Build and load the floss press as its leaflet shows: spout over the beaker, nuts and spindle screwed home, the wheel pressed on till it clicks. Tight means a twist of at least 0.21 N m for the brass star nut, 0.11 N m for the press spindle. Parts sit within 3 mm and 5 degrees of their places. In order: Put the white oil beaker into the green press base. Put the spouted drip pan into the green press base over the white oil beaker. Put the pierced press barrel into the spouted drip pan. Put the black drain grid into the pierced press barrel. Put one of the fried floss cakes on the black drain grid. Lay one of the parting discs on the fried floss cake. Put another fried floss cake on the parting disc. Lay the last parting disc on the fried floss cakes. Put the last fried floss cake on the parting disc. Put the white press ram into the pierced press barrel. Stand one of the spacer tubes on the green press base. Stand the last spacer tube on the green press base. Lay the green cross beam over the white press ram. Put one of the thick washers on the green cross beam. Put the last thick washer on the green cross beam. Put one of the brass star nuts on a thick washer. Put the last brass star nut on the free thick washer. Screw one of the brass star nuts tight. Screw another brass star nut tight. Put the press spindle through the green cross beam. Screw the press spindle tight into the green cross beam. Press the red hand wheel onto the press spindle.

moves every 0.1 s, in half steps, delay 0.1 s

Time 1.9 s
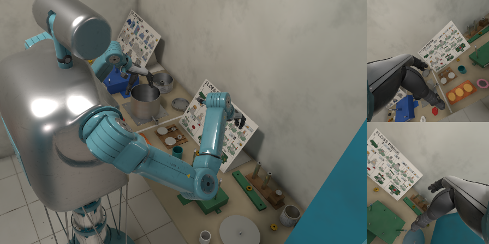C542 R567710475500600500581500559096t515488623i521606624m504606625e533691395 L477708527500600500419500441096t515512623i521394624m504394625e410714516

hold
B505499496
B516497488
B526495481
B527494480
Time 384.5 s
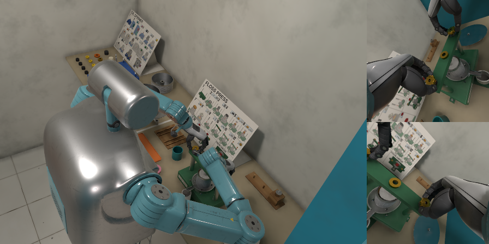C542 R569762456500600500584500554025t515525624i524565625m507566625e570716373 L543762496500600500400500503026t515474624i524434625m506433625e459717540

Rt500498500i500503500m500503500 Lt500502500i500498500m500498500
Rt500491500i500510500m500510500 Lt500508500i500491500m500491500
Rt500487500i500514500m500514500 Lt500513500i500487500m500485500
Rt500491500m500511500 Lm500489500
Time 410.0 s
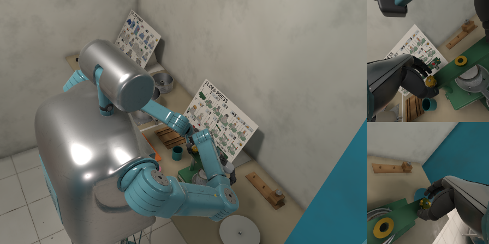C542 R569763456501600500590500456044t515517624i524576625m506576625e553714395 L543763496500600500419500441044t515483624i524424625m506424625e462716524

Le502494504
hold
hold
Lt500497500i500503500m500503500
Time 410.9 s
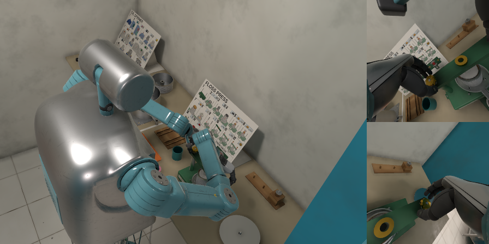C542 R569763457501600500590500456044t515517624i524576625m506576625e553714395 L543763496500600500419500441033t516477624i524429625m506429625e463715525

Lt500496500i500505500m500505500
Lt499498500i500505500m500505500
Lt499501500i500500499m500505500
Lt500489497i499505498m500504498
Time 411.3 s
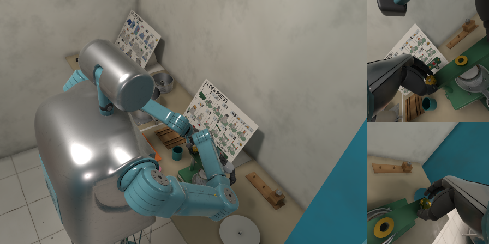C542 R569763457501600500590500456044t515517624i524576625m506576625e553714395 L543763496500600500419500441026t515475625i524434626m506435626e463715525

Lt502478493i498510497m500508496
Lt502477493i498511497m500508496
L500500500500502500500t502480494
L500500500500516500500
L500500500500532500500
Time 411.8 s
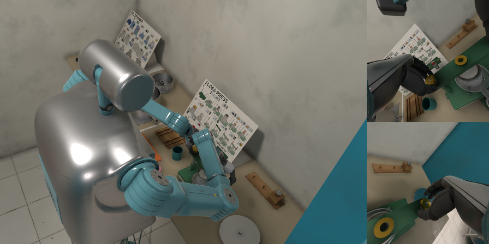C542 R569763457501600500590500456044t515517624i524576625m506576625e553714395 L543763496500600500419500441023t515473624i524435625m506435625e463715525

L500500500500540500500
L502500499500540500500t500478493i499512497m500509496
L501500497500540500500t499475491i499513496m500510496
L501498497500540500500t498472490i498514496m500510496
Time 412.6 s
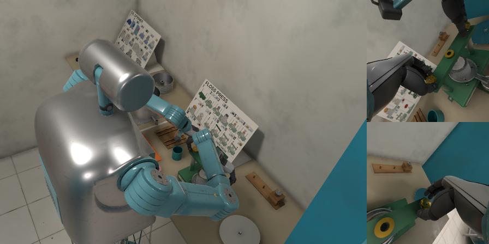C542 R569763457501600500590500456044t515517624i524576625m506576625e553714395 L543763496500600501402500481022t520472624i524434625m506437624e457710532

L501500497498504501500t495474490
L501500497498514501500
L501498497500524500500
L501498497500518500500e498484510
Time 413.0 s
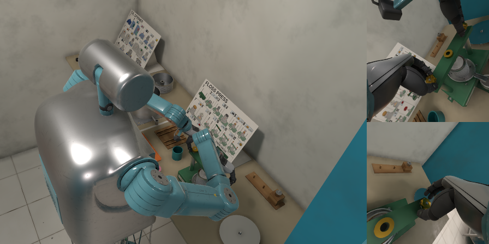C542 R569763457501600500590500456044t515517624i524576625m506576625e553714395 L543763496500600500401500487021t519472624i524434625m506436625e457709532

L501498497500508500500
Lt494474490
hold
Lt497480494i499511497m500508497
Lt498493498i500504499m500503499
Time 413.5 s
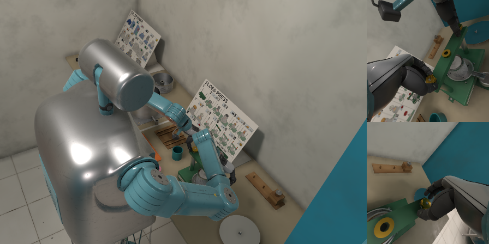C542 R569763457501600500590500456044t515517624i524576625m506576625e553714395 L543763496500600500400500493022t520472624i524434625m505436625e457707533

Lt500501500i500499500m500499500
Lt500501500i500499500
Lt499501500i500498500m500498500
Lt499502500i500498500m500498500
L500500500t499505500i500495500m500495500
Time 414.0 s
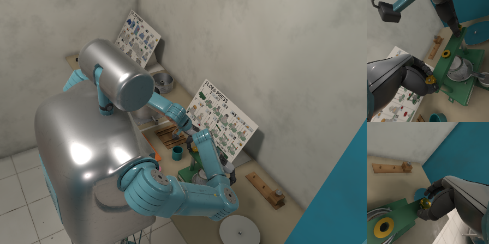C542 R569763457501600500590500456044t515517624i524576625m506576625e553714395 L543763496500600500400500493027t520475624i524432626m505434625e457707533

Lt497509500i500492500m501489500
Lt497507500m501491500
Lt497504500m501495500
Lt498501500
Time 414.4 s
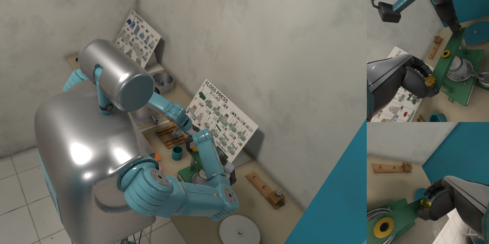C542 R569763457501600500590500456044t515517624i524576625m506576625e553714395 L543763496500600500400500494043t517482624i524424626m506424625e457707533

hold
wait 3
R500500500500496500500
R497500499499472503500
R497502497499448503500
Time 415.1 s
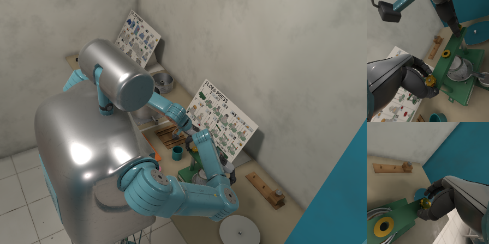C542 R569763457500600500591500459044t515517624i524576625m506576625e553714395 L543763496500600500400500493044t516483624i524424626m506424625e457707533

R497502497500436500500
R499500498502434499500
R500498500500432500500e532474444
R500500500500432500500
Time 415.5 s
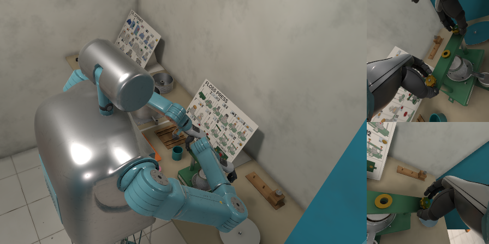C542 R568763456500600500600500505044t515517624i524576625m506576625e558712385 L543763496500600500400500493044t516483624i524424626m506424625e457707533

R500500500501434502500
R500500500501434502500
R500500500501434502500e521468449
R500500500501438502500
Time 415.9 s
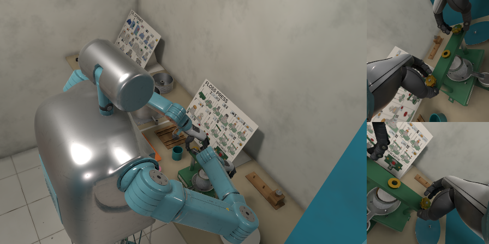C542 R568763456500600499585500552044t515517624i524576625m506576625e563706374 L543763496500600500400500493044t516483624i524424626m506424625e457707533

R502500499500460500500
hold
R500500500
hold
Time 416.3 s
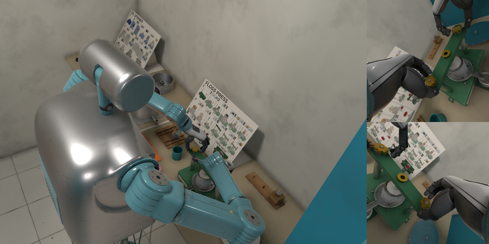C542 R568763456500600499570500571044t515517624i524576625m506576625e566702368 L543763496500600500400500493044t516483624i524424626m506424625e457708533

Rt500503500i500497500m500497500
Rt500505500i500495500m500495500
Rt500505500i500495500m500495500
Rt500504500i500495500m500495500
Rt500504500i500495500m500495500
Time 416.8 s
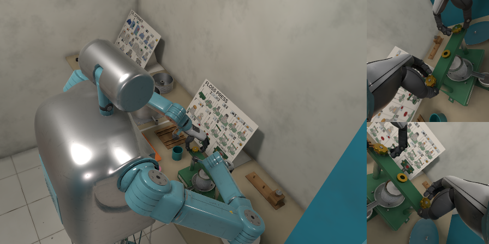C542 R568763456500600500571500571037t515520624i524573625m506573625e566702368 L543763496500600500400500493044t516483624i524424626m506424625e457708533

Rt500504500i500495500m500495500
Rt500504500i500495500m501495500
Rt500504500i500495500m501495500
Rt499500500i500499500m500499500
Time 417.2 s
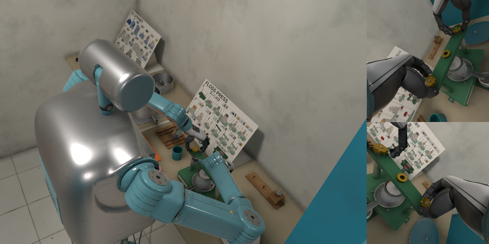C542 R568763456500600500571500571026t516525625i524566626m506567626e566702368 L543763496500600500400500493044t516483624i524424626m506424625e457708533

Rt500511497i499495498m499495497
Rt502521493i498491496m499490495
Rt503529490i498487496m499486494
R500498500500502500500t503527491i498487496
R500498500500516500500t502520494i499490497m500489496
R500500500500532500500
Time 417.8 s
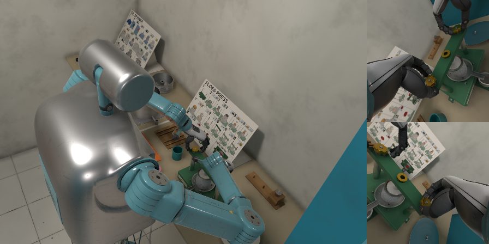C542 R568763456500600499571500570022t515528624i524564625m505565625e566702368 L543763496500600500400500493044t516483624i524424626m506424625e457708533

R500500500500540500500t503522493i498489497m500488496
R502500499500542500500t505525491i498488496m500486494
R502500499500542500500t507527491i498487496m499485494e492512530
R502500499500540500500
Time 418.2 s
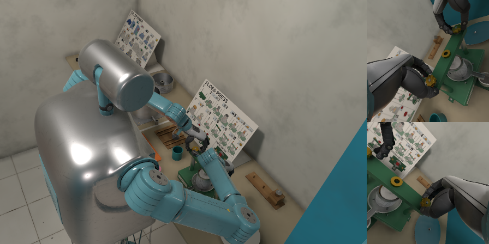C542 R568763456500600500587500550022t511528624i524563625m506566626e564706373 L543763496500600500400500493044t516483624i524424626m506424625e457708533

R501498497500526500500t511527490i497489496m499484493
hold
R502500495
hold
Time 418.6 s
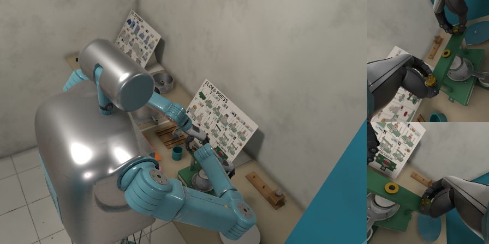C542 R568763457499600500594500533021t514529624i525562625m507567626e563708377 L543763496500600500400500493044t516483624i524424626m506424625e457707533

R502500495499504498500
R504500494497514499500t506525491m499482493
R504500494498524501500
R504500494500520500500
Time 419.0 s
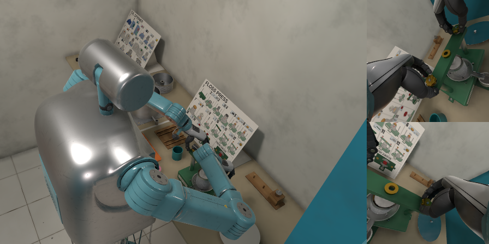C542 R568763457500600500595500530021t515529624i524562625m507568626e562708378 L543763496500600500400500493044t516483624i524424626m506424625e457707533

hold
Rt500524491i498489497m498479491
hold
R499500498500500500500
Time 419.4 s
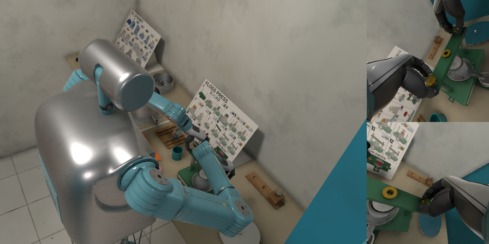C542 R568763458500600501597500522017t521532623i524560624m507567626e561709380 L543763496500600500400500493044t516483624i524424626m506424625e457707533

hold
Rt498524491i498492497
hold
R500500500500500500500
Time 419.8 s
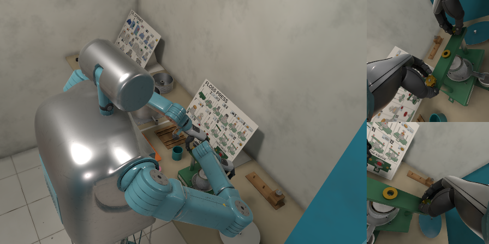C542 R568763458500600501597500523016t520532623i524558624m505567626e561710380 L543763496500600500400500493044t516483624i524424626m506424625e457707533

hold
Rt499524491i499494498
hold
R500500500
hold
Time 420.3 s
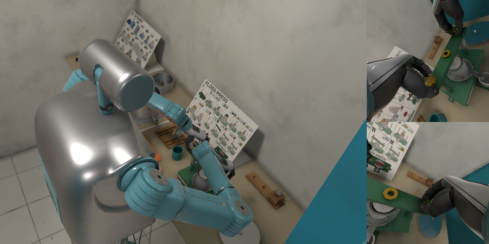C542 R568763458500600501597499522015t518531624i524556624m505566626e561710380 L543763496500600500400500493044t516483624i524424626m506424625e457707533

Rt498524491i499496498
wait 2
Rt499514496i499498500m500488496
Rt500501500i500500501m500499500
Rt500499500i500501500m500501500
Rt500499500i500502500m500501500
Rt500499499m500502499
Rt500498500i500503500m500502500
Rt499492500i501512500m500507499
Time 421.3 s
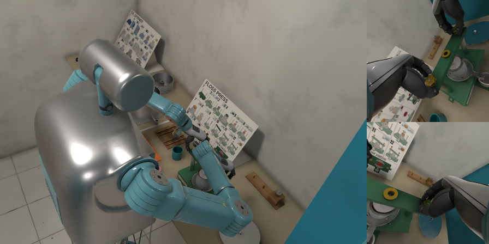C542 R568763458500600501597500523021t518528624i524559624m505569626e561710380 L543763496500600500400500493044t516483624i524424626m506424625e457707533

Rt498488500i501519500m501509499
Rt498491500i500515501m501505499
Ri499507501
hold
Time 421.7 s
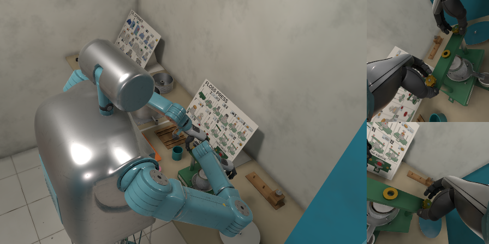C542 R568763458500600501597500523044t516518624i524576625m506577625e561710380 L543763496500600500400500493044t516483624i524424626m506424625e457707533

hold
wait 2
R501488493498502501500 L500490500
R502472486 L500476500
R504454489 L498458505
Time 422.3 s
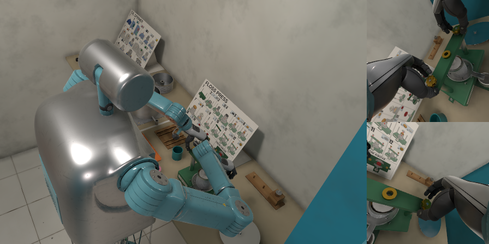C542 R568761457500600501598500522044t516517624i523576625m506577625e561709380 L543762496500600500400500493044t516483624i524424626m506424625e457707534

R502440495 L493444510
R501428497498500501500 L488436517
R501426497e517466508 L486436522
R503450497 L488450521
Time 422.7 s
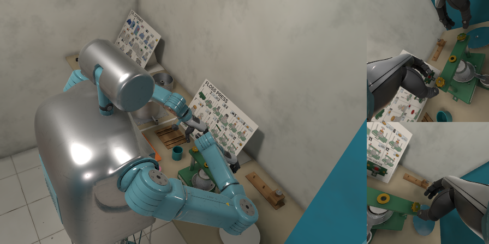C542 R568748456499600500598500522044t516517624i523576625m506577625e564705379 L541750499500600500400500493044t516483624i524424626m506424625e456702537

R503480497 L490466516
R502496499 L495484509
hold
hold
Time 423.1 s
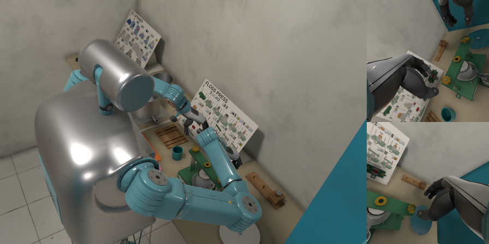C542 R569743455499600500598501522044t516517624i523576625m506577625e565702380 L539744501500600500400500493044t516483624i524424626m506424625e453698539

hold
L500500500
hold
Re503504501 L500498500e500498504
Le502502505
R500498500e506510504 Le502508505
Re506512504 Le502510505
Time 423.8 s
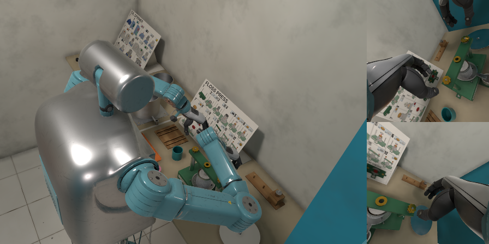C542 R569744455499600500598501522044t516517624i523576625m506577625e566703380 L539743501500600500400500493044t516483624i524424626m506424625e454698540

Re507514506 Le502514505
Re507516506 L500498500e505516506
Re510520507 L500498500e506518508
R500498500e510522508 Le509520509
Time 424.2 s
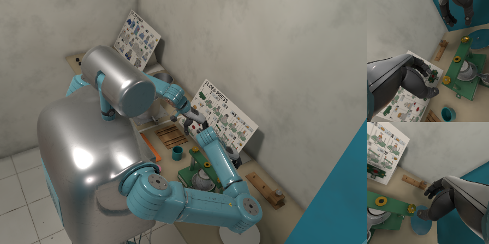C542 R569743455499600500598501522044t516517624i523576625m506577625e567705381 L539743501500600500400500493044t516483624i524424626m506424625e454701541

Re511524510 Le509522509
Re512524512 Le509524509
R500498500e513524514 Le511524510
Re513524514 Le511524510
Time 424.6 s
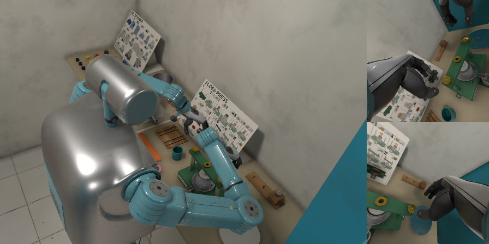C542 R569743455500600500598500522044t516517624i523576625m506577625e570711383 L539743501500600500400500493044t516483624i524424626m506424625e456706543

Re517512512 L500498500e513524509
Re522496510 Le513524509
Re524486509 Le513524509
Re523484507 Le515524509
